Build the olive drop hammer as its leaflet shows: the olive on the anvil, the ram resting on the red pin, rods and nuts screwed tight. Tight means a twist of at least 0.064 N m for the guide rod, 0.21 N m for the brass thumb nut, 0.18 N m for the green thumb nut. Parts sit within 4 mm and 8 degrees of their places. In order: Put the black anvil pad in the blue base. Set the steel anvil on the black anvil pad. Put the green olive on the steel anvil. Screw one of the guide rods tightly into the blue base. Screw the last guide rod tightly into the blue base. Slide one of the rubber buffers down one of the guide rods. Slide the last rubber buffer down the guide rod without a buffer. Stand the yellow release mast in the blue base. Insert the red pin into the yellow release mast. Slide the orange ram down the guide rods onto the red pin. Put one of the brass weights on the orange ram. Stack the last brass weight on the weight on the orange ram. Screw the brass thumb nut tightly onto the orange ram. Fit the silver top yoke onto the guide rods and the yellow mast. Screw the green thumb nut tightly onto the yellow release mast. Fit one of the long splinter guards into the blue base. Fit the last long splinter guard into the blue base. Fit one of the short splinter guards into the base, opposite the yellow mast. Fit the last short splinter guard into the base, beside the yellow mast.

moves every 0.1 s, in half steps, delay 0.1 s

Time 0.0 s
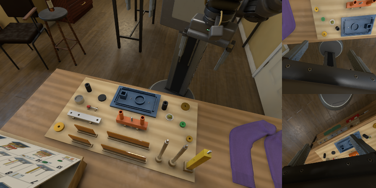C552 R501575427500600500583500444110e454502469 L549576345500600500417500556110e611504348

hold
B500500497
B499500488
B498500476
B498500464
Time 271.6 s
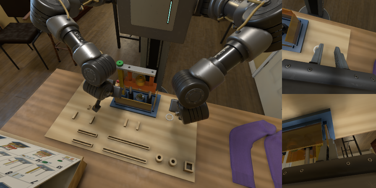C552 R473641363515582555404499527003e432551371 L548634336516582555596499473031e577539334

hold
hold
hold
hold
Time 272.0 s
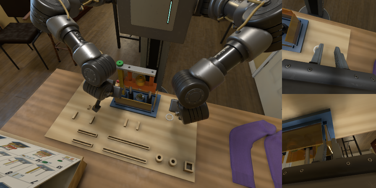C552 R473641363515583554404499527016e432551371 L548634336516582555596499473031e577539334

hold
R496482488
R493460476
R480442465
R467442470
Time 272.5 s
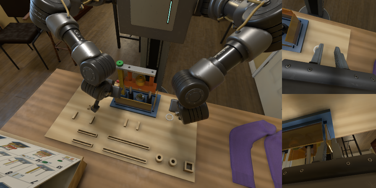C552 R473638361515583554404500527016e433549371 L548634336516582555596499473031e577539334

R435464492
R410494521
R394512537
R395516539
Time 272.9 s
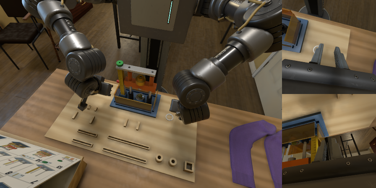C552 R462631359515583554404499527016e429542374 L548634336516582555596499473031e577539334

R417512531
R443508523
R474504511
hold
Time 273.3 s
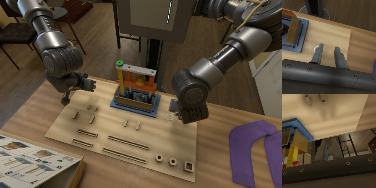C552 R444633366515583554404500527016e415542380 L548634336516582554596499473031e577539334

R498500501
hold
hold
hold
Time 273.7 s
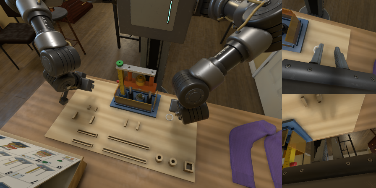C552 R443633366515583554404499527016e415542380 L548634336516582555596499473031e577539334

hold
hold
hold
hold
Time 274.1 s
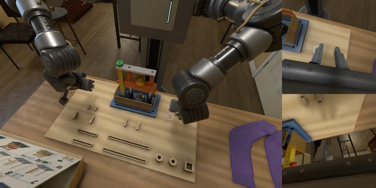C552 R443633366515583554404499527016e415542380 L548634336516582555596499473031e577539334

hold
hold
hold
hold
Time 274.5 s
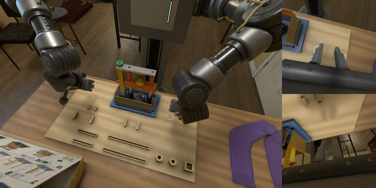C552 R443633366515583554404499527016e415542380 L548634336516582555596499473031e577539334

done
